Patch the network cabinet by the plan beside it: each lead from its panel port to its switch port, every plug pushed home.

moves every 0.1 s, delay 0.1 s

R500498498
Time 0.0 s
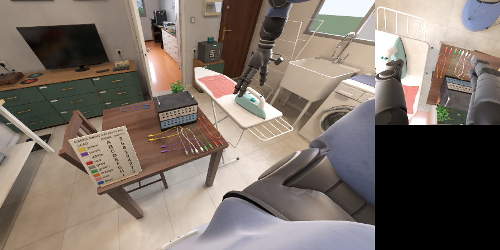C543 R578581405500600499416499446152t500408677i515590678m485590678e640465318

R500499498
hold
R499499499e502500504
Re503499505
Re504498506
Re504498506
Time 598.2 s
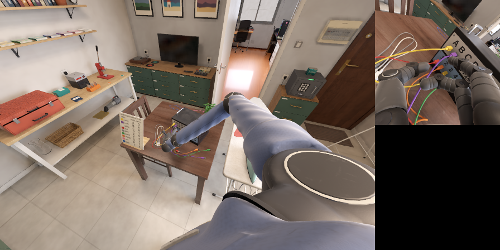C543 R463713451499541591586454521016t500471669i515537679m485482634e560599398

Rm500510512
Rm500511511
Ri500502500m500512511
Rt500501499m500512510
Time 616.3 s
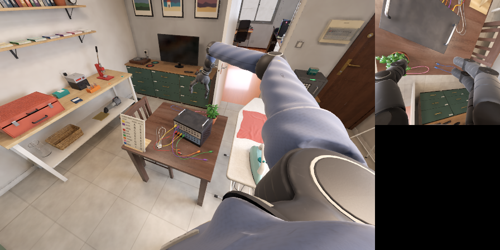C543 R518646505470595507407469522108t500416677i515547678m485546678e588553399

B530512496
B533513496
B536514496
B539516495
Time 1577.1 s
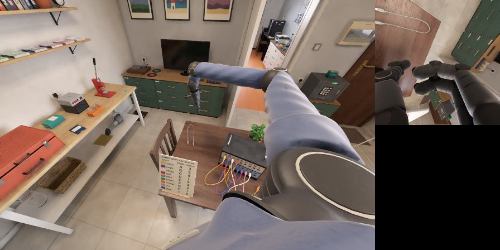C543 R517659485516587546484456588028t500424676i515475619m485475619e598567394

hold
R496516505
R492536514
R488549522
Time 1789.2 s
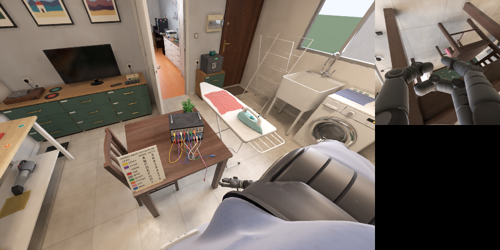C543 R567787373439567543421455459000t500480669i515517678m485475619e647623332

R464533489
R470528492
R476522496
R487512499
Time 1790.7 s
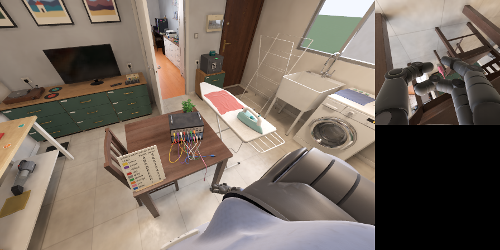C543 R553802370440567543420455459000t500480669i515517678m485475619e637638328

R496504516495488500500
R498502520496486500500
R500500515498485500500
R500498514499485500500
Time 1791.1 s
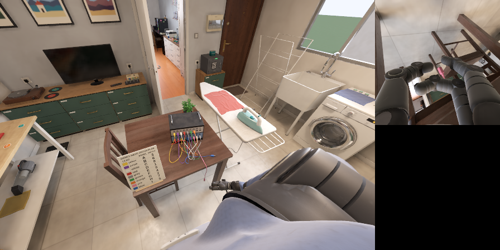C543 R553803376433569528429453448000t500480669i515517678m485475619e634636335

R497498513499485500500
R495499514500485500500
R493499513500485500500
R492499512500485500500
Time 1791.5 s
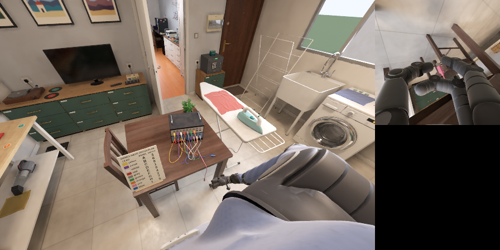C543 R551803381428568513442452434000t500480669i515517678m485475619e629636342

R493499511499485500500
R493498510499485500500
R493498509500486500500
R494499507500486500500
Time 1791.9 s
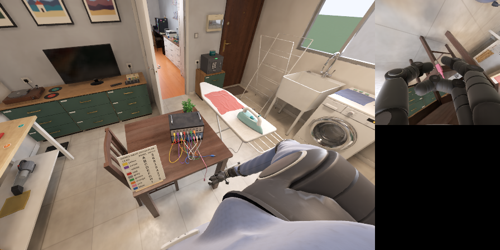C543 R548804385427568498458452423000t500480669i515517678m485475619e622636349

R494499506500487500500
R496498504500491500500
hold
R500498499
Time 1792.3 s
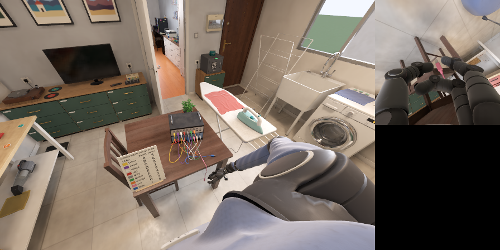C543 R547804387427567488469452418000t500480669i515517678m485475619e616636354

hold
hold
hold
R498499500
R495499500500499500500
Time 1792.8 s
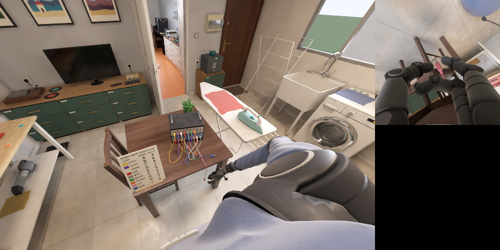C543 R547804387427568488469452418000t500480669i515517678m485475619e616636354

R492498501499499500500
R489498501
R488499501
R488499501
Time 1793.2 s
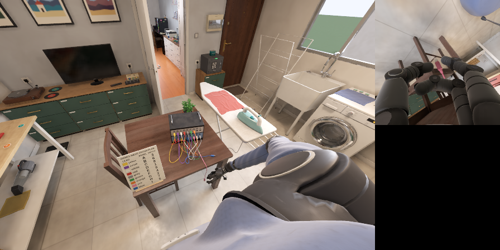C543 R543804387427567487469451419000t500480669i515517678m485475619e614637355

R490498502499499499500
R492498501e489503505
R494499500e491503503
R496499499e493504501
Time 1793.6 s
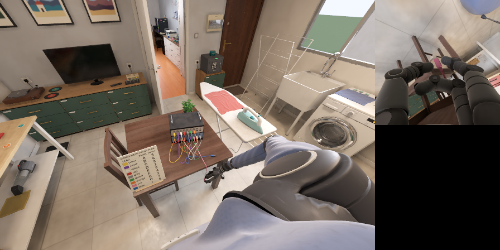C543 R539804388428568485470450419000t500480669i515517678m485475619e611637357

hold
hold
hold
Rt500508499i500489497
Ri500482493
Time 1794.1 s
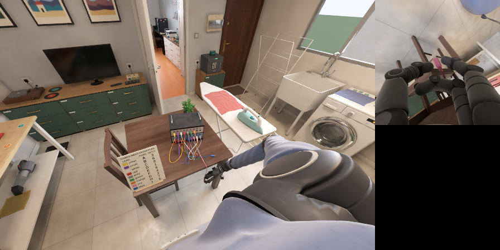C543 R538804388428568485470450419000t500481668i515515678m485475619e611638357

Rt500506500i500484493
Rt500505499i500484492
Rt500509495i500483491
Rt500510495
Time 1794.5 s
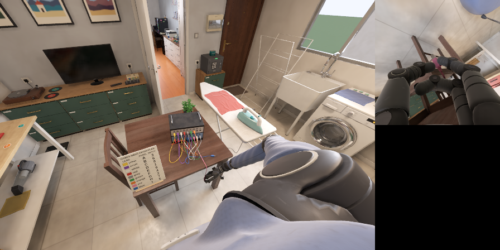C543 R539804388428568485470450419000t500484669i515508675m485475619e611637357

Rt500511494
Rt500512494
Rt500513494
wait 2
Rt500487502i500513503
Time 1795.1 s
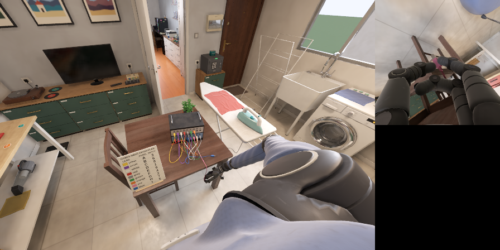C543 R539804388428568485470450419000t500485669i515509675m485475619e611638357

Rt500489500i500515504
Rt500489499i500516504
Rt500497498i500507502
Rt500503500i500497500
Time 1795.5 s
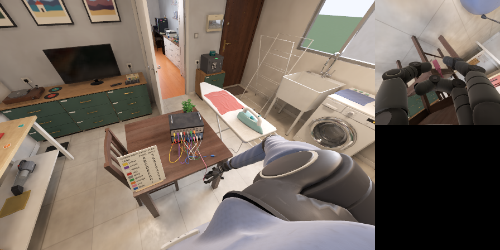C543 R539804388428568485470450419002t500475668i515524679m485475619e611638357

Rt500505500i500494499
Ri500494499
Rt500502500
hold
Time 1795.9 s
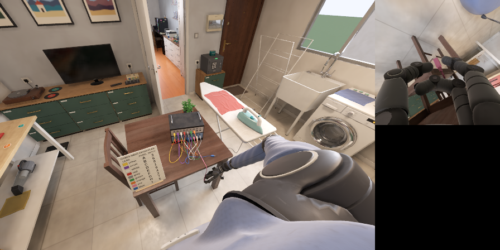C543 R539804388428568485470450419000t500479668i515518678m485475619e611638357

hold
R499498500
R498498500
R497498500
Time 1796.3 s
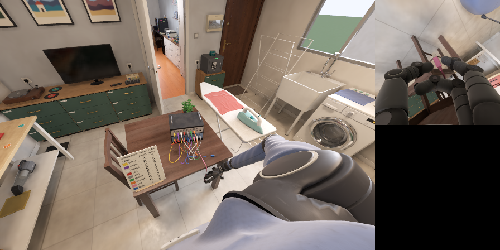C543 R538804388428568485470450419000t500479668i515517678m485475619e610637357

R497498499
hold
hold
R500499499
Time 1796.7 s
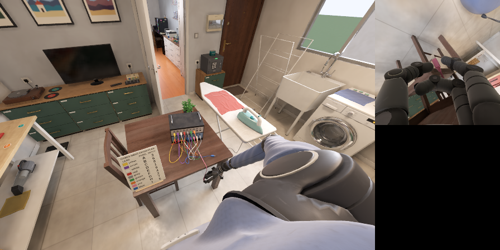C543 R537804388428568485470450419000t500479668i515517678m485475619e610637357

hold
hold
hold
hold
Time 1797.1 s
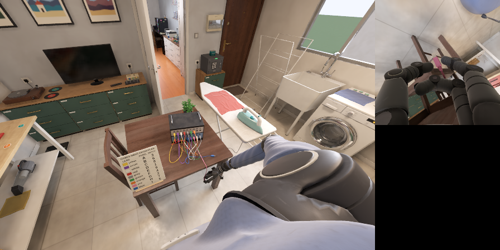C543 R537804388428568485470450419000t500479668i515517678m485475619e610638357

Rt500506500i500496500
Rt500508500i500482493
Ri500483493
Ri500487493
Rt500508495i500483491
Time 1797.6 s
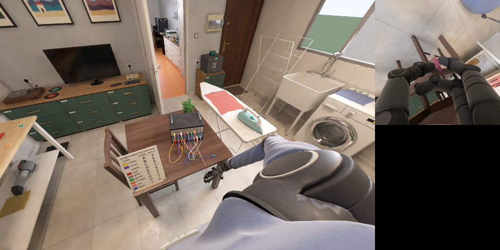C543 R537804388428568485470450419000t500484669i515509676m485475619e610638357

hold
Rt500509495
Rt500511495
Rt500513494
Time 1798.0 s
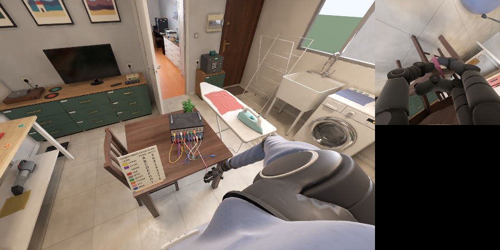C543 R537804388428568485470450419000t500484668i515508675m485475619e610638357

Rt500515493
hold
hold
hold
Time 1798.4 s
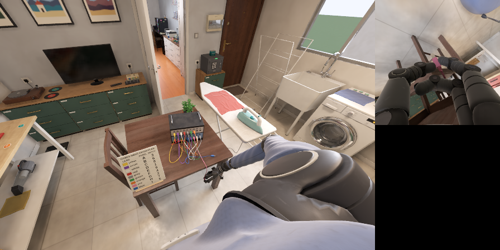C543 R537804388428568485470450419000t500486668i515510675m485475619e610638357

hold
hold
hold
hold
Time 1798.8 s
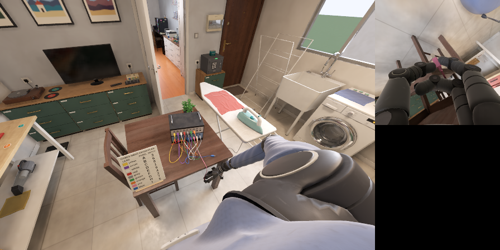C543 R537804388428568485470450419000t500486668i515510675m485475619e610638357

hold
hold
hold
hold
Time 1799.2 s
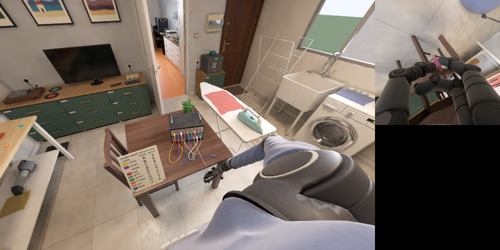C543 R537804388428568485470450419000t500487668i515510676m485475619e610638357

hold
hold
hold
hold
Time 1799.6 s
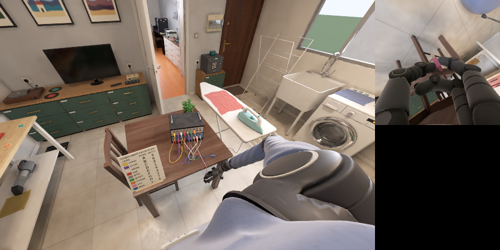C543 R537804388428568485470450419000t500487668i515510676m485475619e610638357

hold
hold
hold
hold
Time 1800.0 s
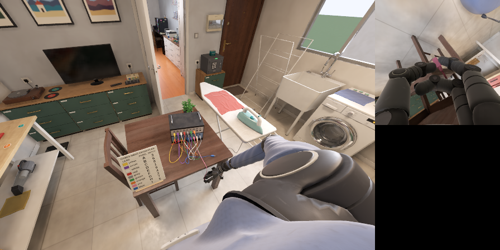C543 R537804388428568485470450419000t500487668i515510676m485475619e610638357

hold
hold
hold
hold
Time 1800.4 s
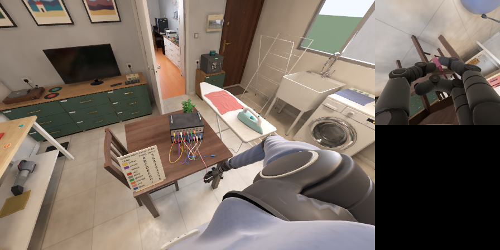C543 R537804388428568485470450419000t500487668i515510676m485475619e610638357

hold
hold
hold
hold
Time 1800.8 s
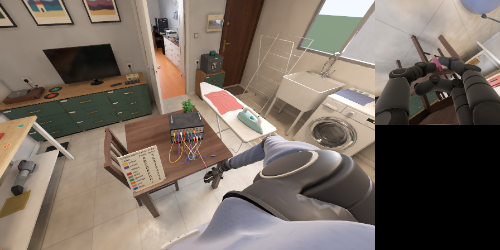C543 R537804388428568485470450419000t500487668i515510676m485475619e610638357

hold
hold
hold
hold
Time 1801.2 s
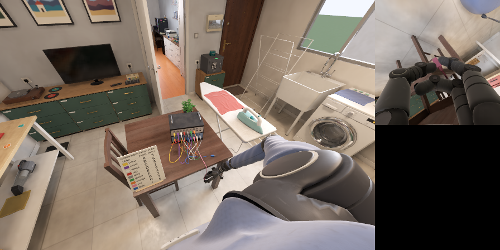C543 R537804388428568485470450419000t500487668i515510676m485475619e610638357

R502496497501501501500
R505492493501502503500
R511487488502504505500
R514481484504505507500
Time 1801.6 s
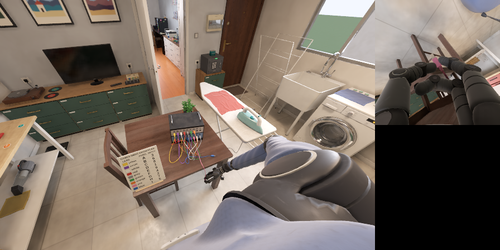C543 R540802386425565488469450419000t500488668i515510676m485475619e615636355

R517475482505504507500
R517468484505502506500
R516463489504500504500
R514461492504498502500
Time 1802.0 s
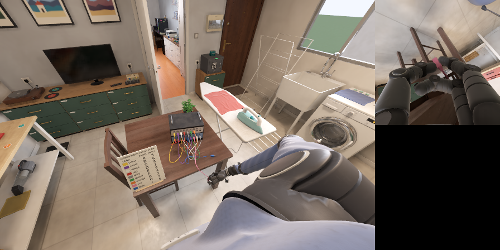C543 R546790380421560495470453417000t500488668i515510676m485475619e629627351

R511459497504497501500
R512459497504496500500
R512459498505496500500
R511459499508496501500
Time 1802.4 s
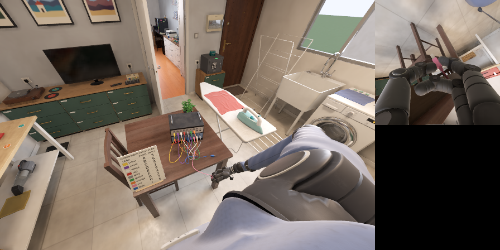C543 R551773379421561496473459413000t500488668i515511676m485475619e639611352

R509459500510496501500e517468501
R508459502512496501500e516468500
R508459503513495501500e515468499
R509459503513495501500
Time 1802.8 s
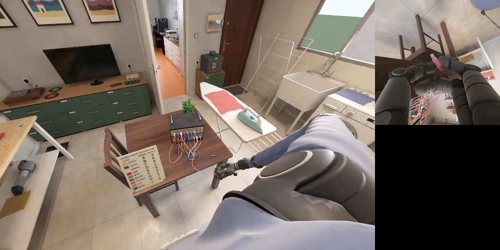C543 R555756380421561502479475406000t500487668i515511676m485475619e647595352

R507460505514496501500
R506461505514496501500
R505462509517496502500
R503464512519495503500
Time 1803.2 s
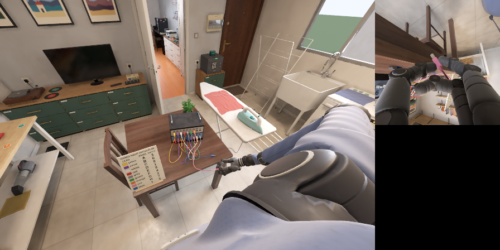C543 R558740384420559510485496401000t500487668i515511676m485475619e653581349

R502466514521495503500
R501467517521496503500
R499468518521496503500
R497469519521496504500
